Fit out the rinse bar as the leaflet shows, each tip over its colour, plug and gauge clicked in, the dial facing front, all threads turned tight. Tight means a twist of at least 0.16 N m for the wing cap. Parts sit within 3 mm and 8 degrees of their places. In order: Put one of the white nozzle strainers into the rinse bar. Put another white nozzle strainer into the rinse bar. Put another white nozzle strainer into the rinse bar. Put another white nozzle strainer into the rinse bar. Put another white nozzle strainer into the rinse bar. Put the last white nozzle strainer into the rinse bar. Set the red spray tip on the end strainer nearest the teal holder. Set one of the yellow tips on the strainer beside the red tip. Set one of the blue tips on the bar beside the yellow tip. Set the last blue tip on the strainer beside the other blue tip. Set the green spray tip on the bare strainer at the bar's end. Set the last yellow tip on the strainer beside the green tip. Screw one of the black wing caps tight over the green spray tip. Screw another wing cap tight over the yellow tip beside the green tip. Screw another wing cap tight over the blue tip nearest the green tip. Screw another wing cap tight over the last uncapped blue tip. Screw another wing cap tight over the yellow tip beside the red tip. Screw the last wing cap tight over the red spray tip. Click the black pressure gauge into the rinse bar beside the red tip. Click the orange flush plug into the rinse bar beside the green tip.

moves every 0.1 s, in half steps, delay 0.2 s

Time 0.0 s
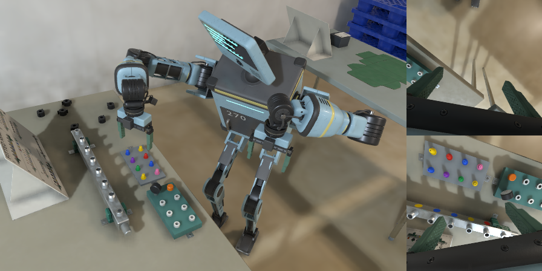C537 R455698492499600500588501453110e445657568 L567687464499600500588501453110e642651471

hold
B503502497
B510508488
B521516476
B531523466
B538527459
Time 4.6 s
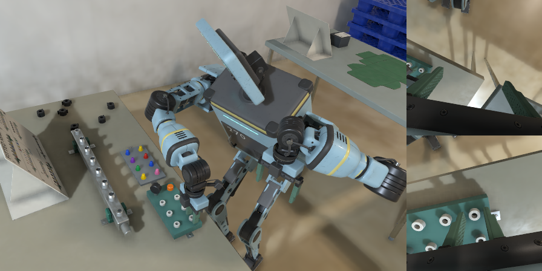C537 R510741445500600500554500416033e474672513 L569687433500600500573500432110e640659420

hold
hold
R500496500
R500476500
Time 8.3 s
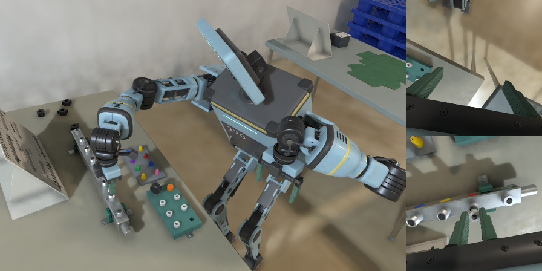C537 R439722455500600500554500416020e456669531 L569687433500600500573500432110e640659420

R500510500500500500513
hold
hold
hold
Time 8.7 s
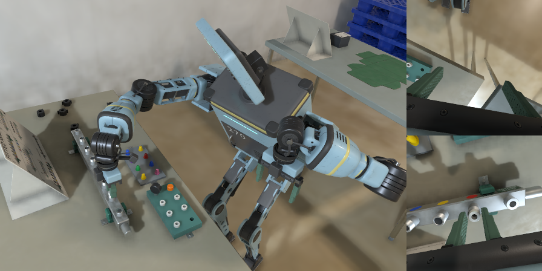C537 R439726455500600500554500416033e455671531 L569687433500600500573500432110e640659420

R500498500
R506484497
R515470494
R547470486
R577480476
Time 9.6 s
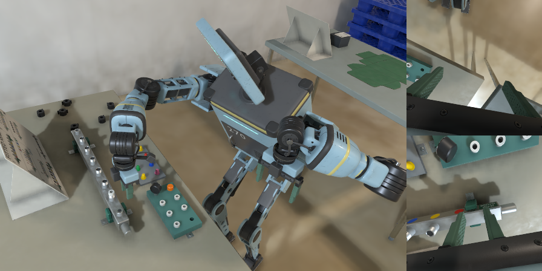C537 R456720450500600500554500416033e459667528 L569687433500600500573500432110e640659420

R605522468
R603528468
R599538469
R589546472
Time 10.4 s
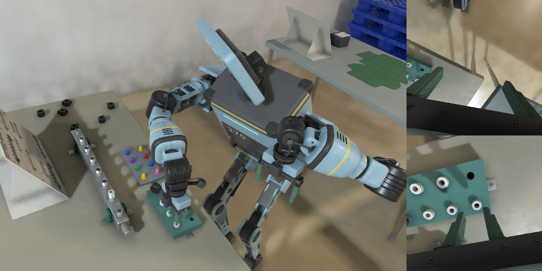C537 R496734438500600500554500416033e474671513 L569687433500600500573500432110e640659420

hold
hold
hold
R500512498
R500522498
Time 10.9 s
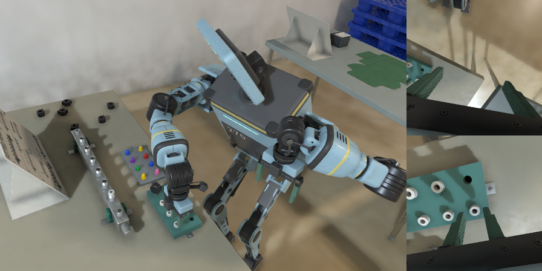C537 R497736438500600500554500416033e475673512 L569687433500600500573500432110e640659420

R500524500
R500520500
R500512500
R500506500500500500483
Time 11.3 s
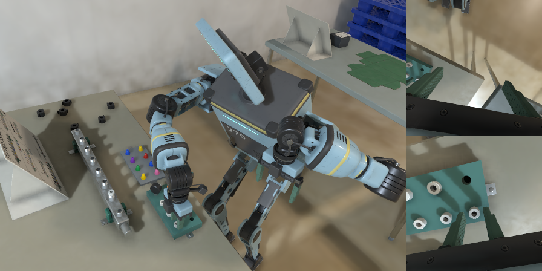C537 R497739437500600500554500416033e475675511 L569687433500600500573500432110e640659420

hold
hold
hold
R500496500
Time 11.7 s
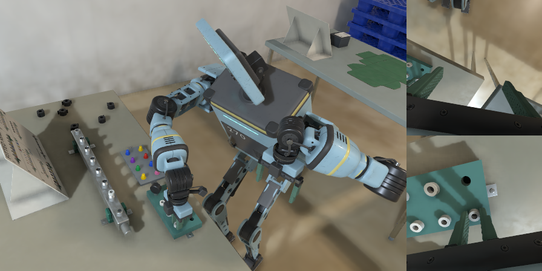C537 R497741437500600500554500416020e475676511 L569687433500600500573500432110e640659420

R500476500
R496454503
R481444509
R460446519
R432450533e459462542
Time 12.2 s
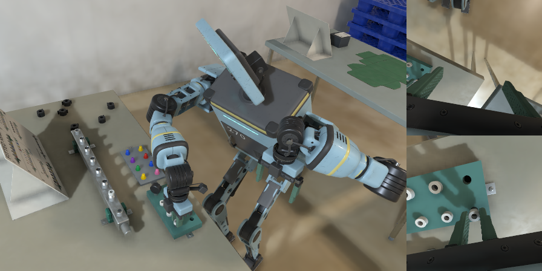C537 R497736437500600500554500416020e475674512 L569687433500600500573500432110e640659420

R409456544e447470553
R398460552e443478558
R396466552
R396470552
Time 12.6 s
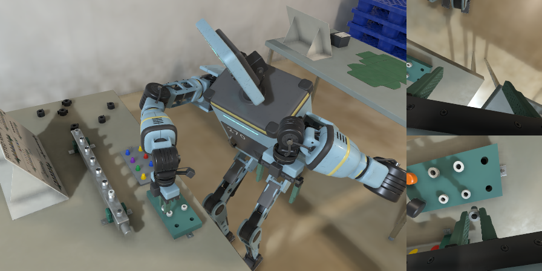C537 R486727443500600500554500416020e467667520 L569687433500600500573500432110e640659420

R396474552
R394476552
R392478553
R394482552
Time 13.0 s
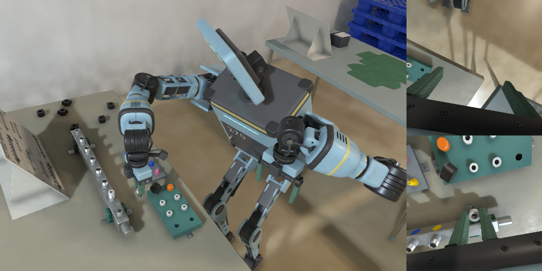C537 R460719455500600500554500416020e456664533 L569687433500600500573500432110e640659420

R400488550e481494537
R417498541e486498528
R439506528
R468508514
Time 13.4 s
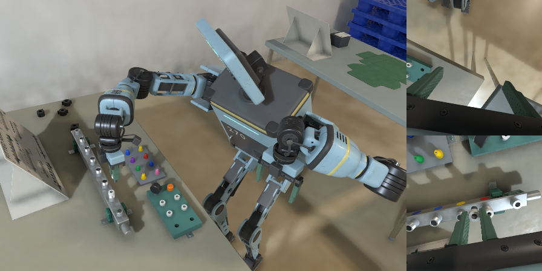C537 R440715465500600500554500416020e450664543 L569687433500600500573500432110e640659420

hold
hold
R502500500
R502502500
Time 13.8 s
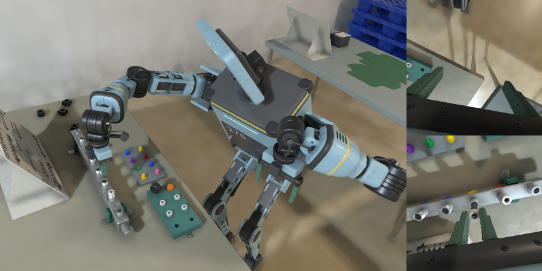C537 R429716470500600500554500416020e448665545 L569687433500600500573500432110e640659420

R500510500
R500520500
R500524500
R500522500
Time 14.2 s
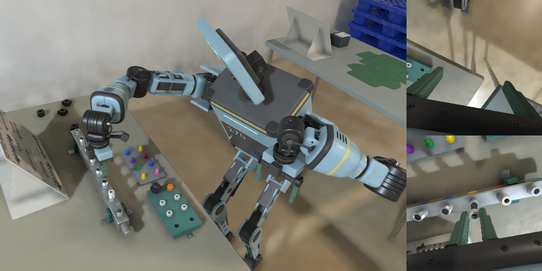C537 R429716470500600500554500416020e448665545 L569687433500600500573500432110e640659420

R500516500
R500510500
hold
hold
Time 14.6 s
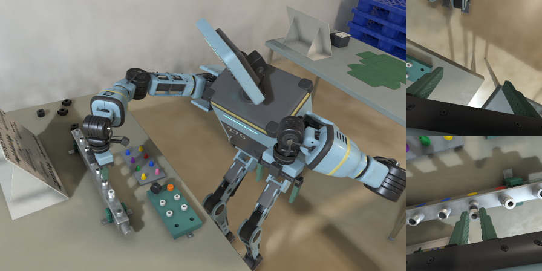C537 R429721470500600500554500416020e447667545 L569687433500600500573500432110e640659420

hold
R500514500
R500526500
R500524500
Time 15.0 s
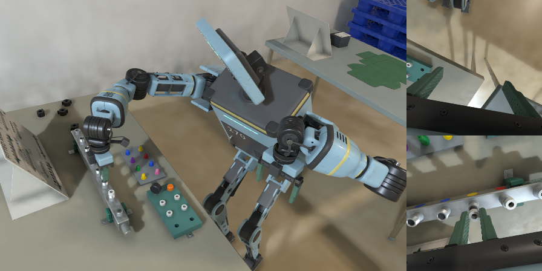C537 R429722470500600500554500416020e447668545 L569687433500600500573500432110e640659420

R500510500500502500513
hold
R500502500500500500500
hold
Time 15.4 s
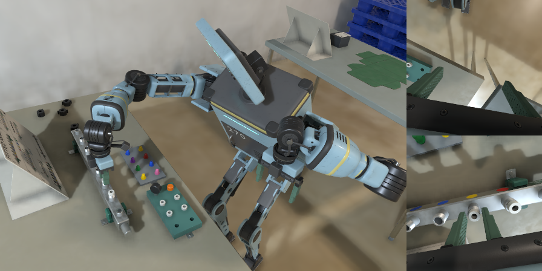C537 R429726470500600500553500415033e447670545 L569687433500600500573500432110e640659420

R500498500
R506482499
R519468493
R548470482
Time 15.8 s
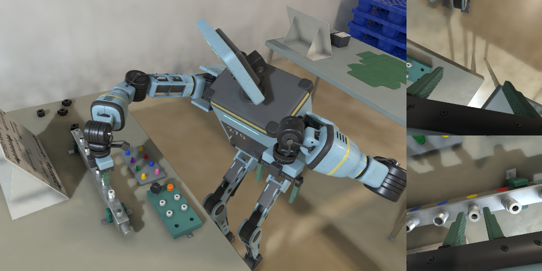C537 R429725470500600500554500416033e447670545 L569687433500600500573500432110e640659420

R579480471
R600492465
R608502462e522484467
R608510462
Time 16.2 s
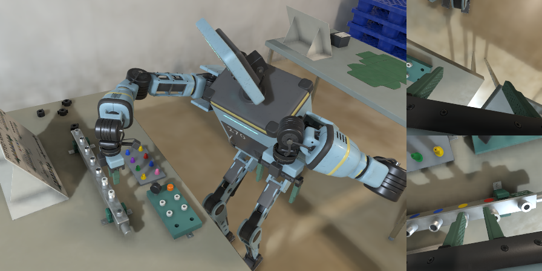C537 R442720466500600500554500416033e449667544 L569687433500600500573500432110e640659420

R610516461
R608522462
R604528462
R600536463
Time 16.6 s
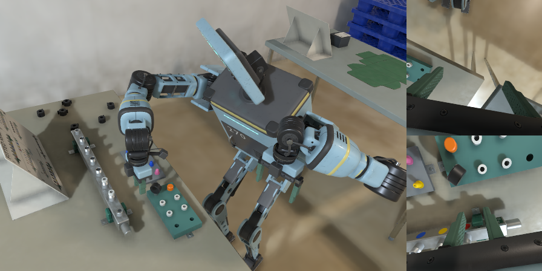C537 R465723457500600500554500416033e454664536 L569687433500600500573500432110e640659420

R592544466
R568548477
R541546487e519516475
R518530496
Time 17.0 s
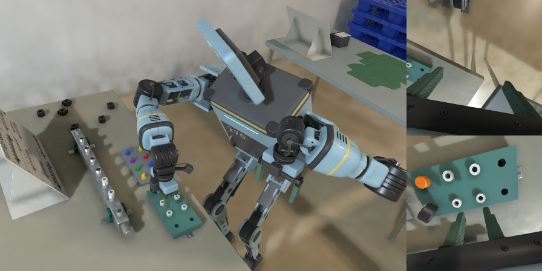C537 R486731450500600500554500416033e461668525 L569687433500600500573500432110e640659420

hold
hold
hold
R498512498
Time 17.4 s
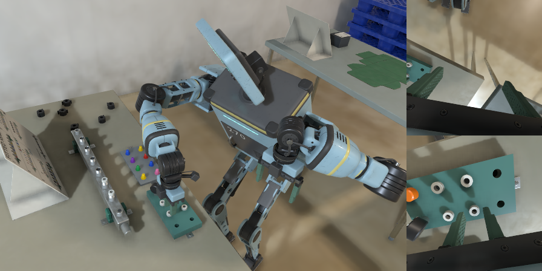C537 R490736449500600500554500416033e464670522 L569687433500600500573500432110e640659420

R498522498
R500526500
R500520500
R500512502
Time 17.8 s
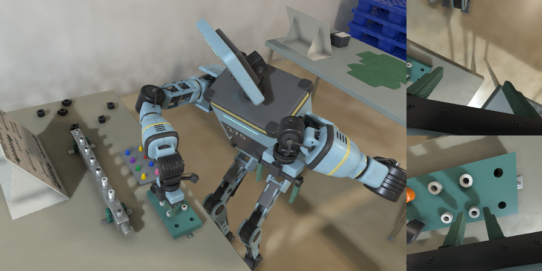C537 R489738449500600500554500416033e464671521 L569687433500600500573500432110e640659420

R500506500500500500483
hold
hold
hold
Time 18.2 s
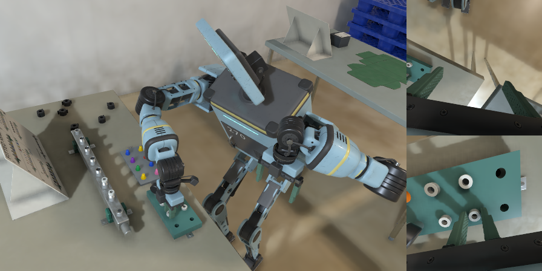C537 R490741449500600500554500416021e464673521 L569687433500600500573500432110e640659420

R500496500
R500474500
R496450503
R479442511
R455446524500502500500
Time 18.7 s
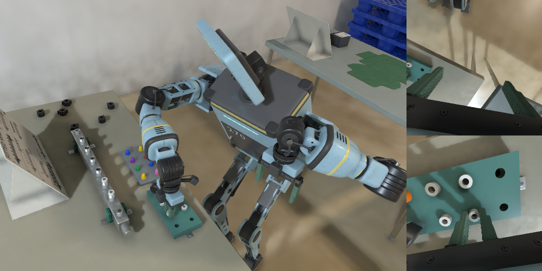C537 R490739449500600500554500416020e464672521 L569687433500600500573500432110e640659420

R426452538
R406456549
R396462554e457480568
R394466556e461482570
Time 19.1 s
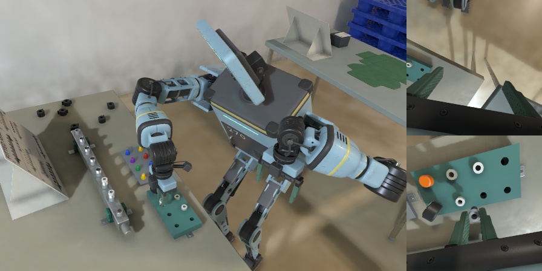C537 R480728454500600500553500415020e459666528 L569687433500600500573500432110e640659420

R392470557e464492565
R392474557e470496562
R390474557e475496556
R390478557500502500500e479498555
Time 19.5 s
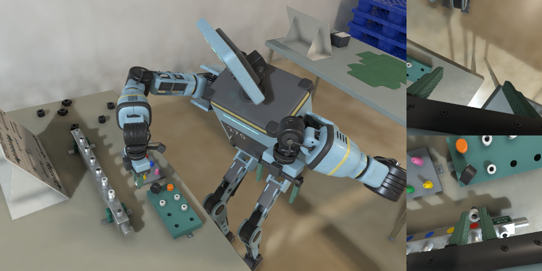C537 R458720465500600500553500415020e450664543 L569687433500600500573500432110e640659420

R392484557
R396488554
R415498545
R438508532
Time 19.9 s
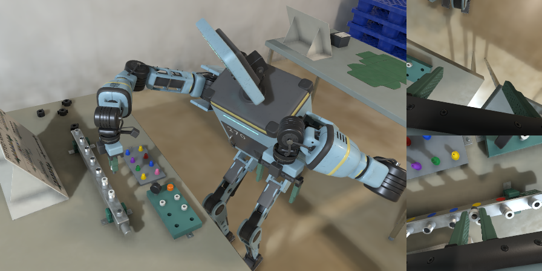C537 R437715476501600499552499415020e445663555 L569687433500600500573500432110e640659420

R468508516
hold
R500500500
hold
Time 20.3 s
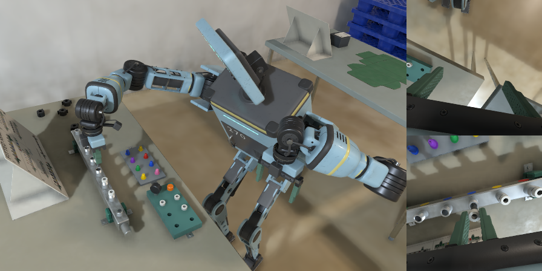C537 R420716485501600500552499415020e443665559 L569687433500600500573500432110e640659420

R500502500
R500510500
R502520500
R502524500
R500522500
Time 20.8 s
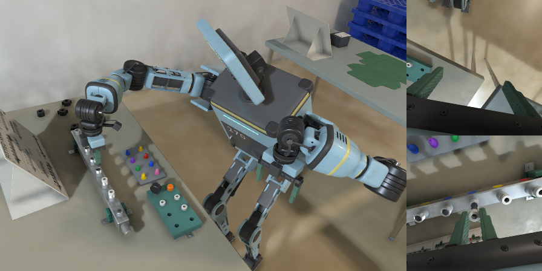C537 R420716485500600500552500415020e443666559 L569687433500600500573500432110e640659420

R500516500
R500510500
hold
hold
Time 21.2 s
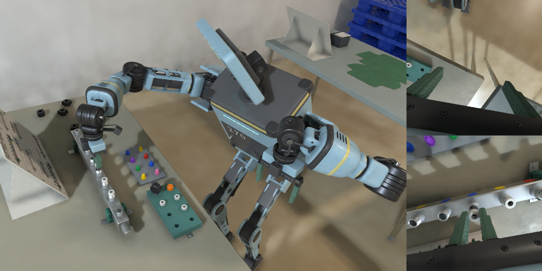C537 R420721485500600500552500415020e442668559 L569687433500600500573500432110e640659420

hold
R500514500
R500526500500500502500
R500524500
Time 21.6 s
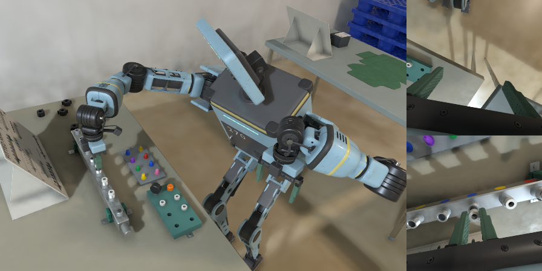C537 R420721485500600500552500415020e442668559 L569687433500600500573500432110e640659420

R500512500500500500513
hold
hold
hold
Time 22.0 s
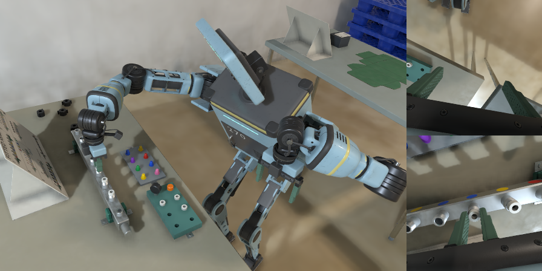C537 R420725485499600500552500415021e442670559 L569687433500600500573500432110e640659420

R500496498
R499482490
R501468478
R518464451
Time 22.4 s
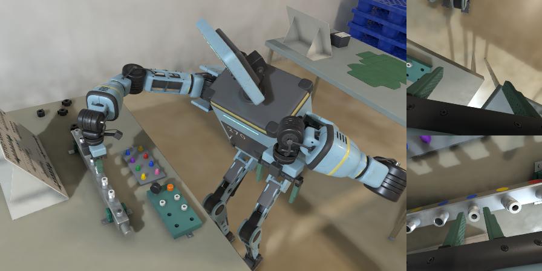C537 R420725484500600500552500415033e442670559 L569687433500600500573500432110e640659420

R537468429e529482432
R564484421e531486431
R583498428e527494446
R593512441e523498457
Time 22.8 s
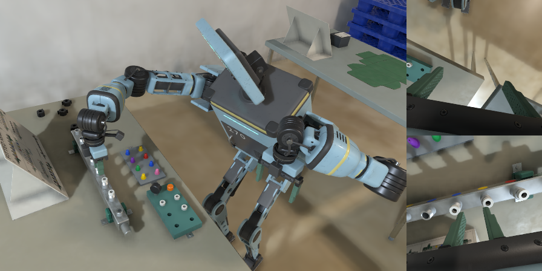C537 R425718473500600500552500415033e446667550 L569687433500600500573500432110e640659420

R596520449e521498463
R601528456
R604530462
R603534472
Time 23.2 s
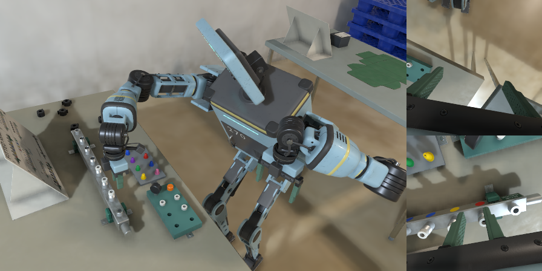C537 R446721461500600500552500415033e451666539 L569687433500600500573500432110e640659420

R604538480
R602540495500498500500
R596542508
R572534523e500500500
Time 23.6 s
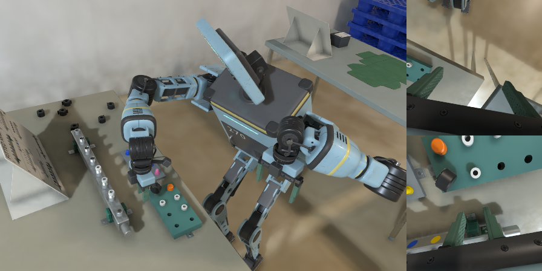C537 R468729455500600500552500415033e455668533 L569687433500600500573500432110e640659420

R546526530e493496511
R521512521
R505504507
hold
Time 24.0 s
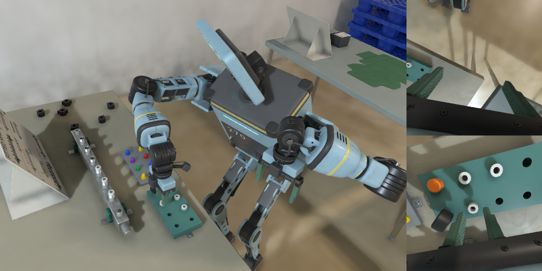C537 R482736460499600500553500415033e455668532 L569687433500600500573500432110e640659420

hold
R500510500
R500522500
R500526500
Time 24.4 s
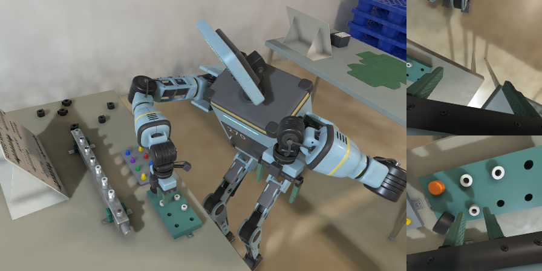C537 R482736461500600500553500415033e455668532 L569687433500600500573500432110e640659420

R498522500
R500514500
R500506500
hold
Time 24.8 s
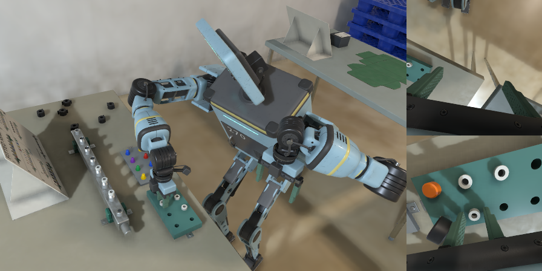C537 R482741461500600500553500415033e455671532 L569687433500600500573500432110e640659420

R500500500500500500483
hold
hold
hold
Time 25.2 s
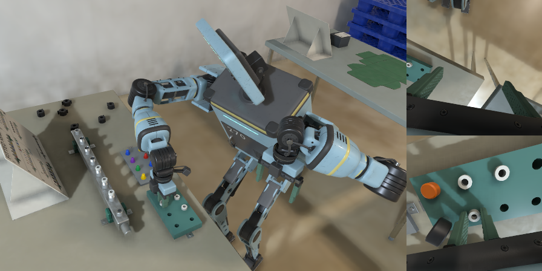C537 R482742461500600500553500415020e455671532 L569687433500600500573500432110e640659420

R500496500
R500478500
R498456498
R489444489
R474442483
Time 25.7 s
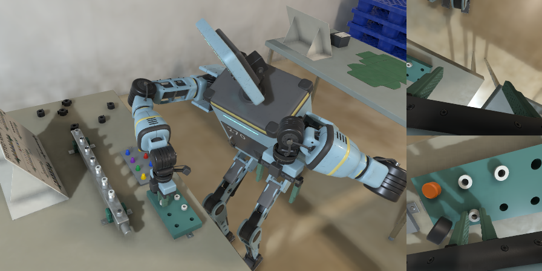C537 R482741461500600500553500415020e455670532 L569687433500600500573500432110e640659420

R450438484
R424438492
R406444508
R400456521e484482532
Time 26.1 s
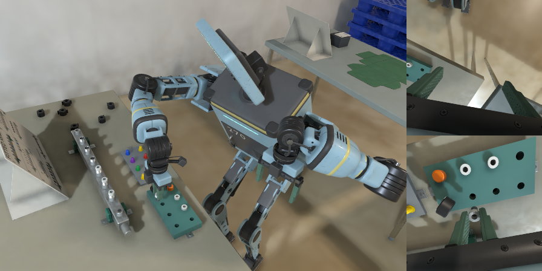C537 R476727458500600500553500415020e456666533 L569687433500600500573500432110e640659420

R399466531
R400474539
R399480548
R400484552
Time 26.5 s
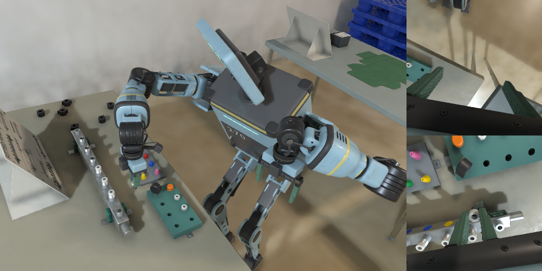C537 R455717461500600500553500415020e452663539 L569687433500600500573500432110e640659420

R402488555500500500500
R407492561
R410498566e482498547
R415500572e482500549
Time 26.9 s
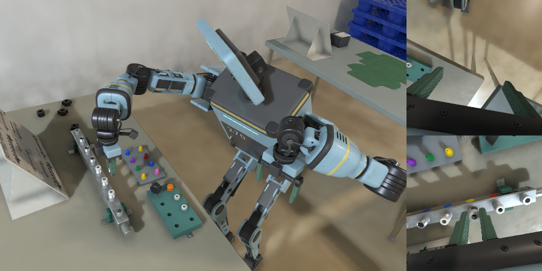C537 R434713472500600500553500415020e447664549 L569687433500600500573500432110e640659420

R425504576e481508557
R436512581e482508563
R463514573e484508563
R489512556
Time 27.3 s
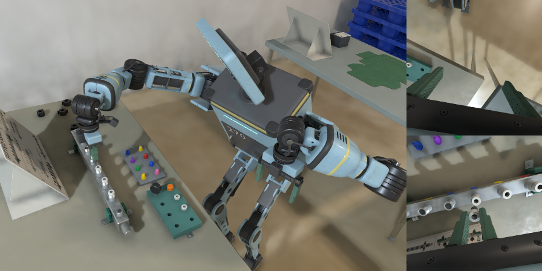C537 R415713487500600500553500415020e443664560 L569687433500600500573500432110e640659420

R502508530
hold
hold
R500500500
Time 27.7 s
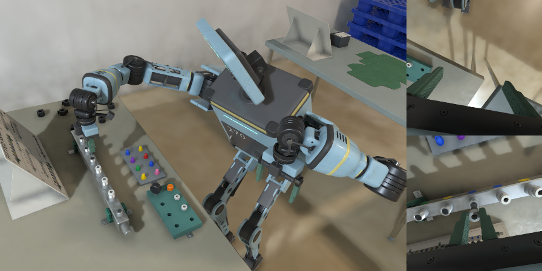C537 R410715500500600500553500415020e440666571 L569687433500600500573500432110e640659420

R500502500
R500510500
R500520500
R498524500
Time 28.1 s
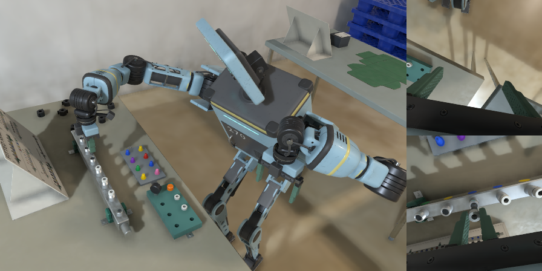C537 R411715499500600500553500415020e440666571 L569687433500600500573500432110e640659420

R498524500
R500518500
R500508500
R500502500
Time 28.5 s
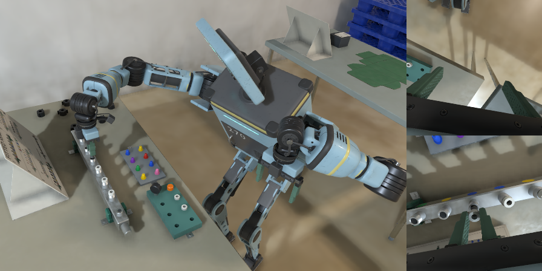C537 R410720499500600500553500415020e440668571 L569687433500600500573500432110e640659420

hold
hold
hold
R502514500
R502526500
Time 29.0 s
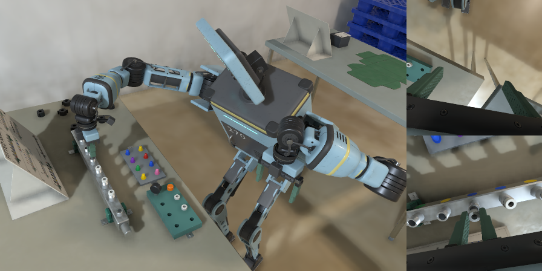C537 R410721500500600500553500415020e440669572 L569687433500600500573500432110e640659420

R500524500
R500512500500500500513
R500504500
hold
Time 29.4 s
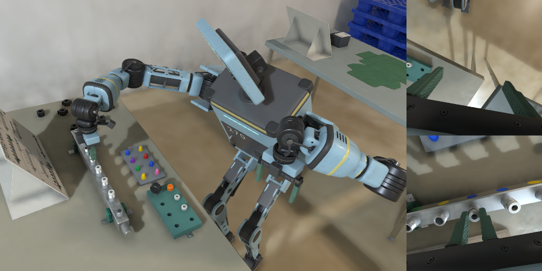C537 R410725499500600500553500415020e439670572 L569687433500600500573500432110e640659420

hold
R500498500
R508482497
R521468489
R549466475
